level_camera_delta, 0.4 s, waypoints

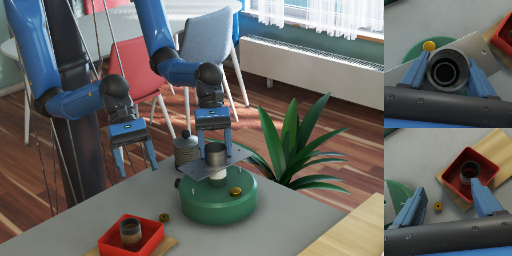R -185 731 1248, 25 75 -61, -93 0 -38, 72. L 13 748 1334, 3 73 -69, -100 1 -3, 59. Base. Camera 912, -3 45 89, 100 7 0

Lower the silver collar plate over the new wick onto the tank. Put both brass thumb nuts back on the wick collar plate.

R500500500 L501506500500500500490 B500500500
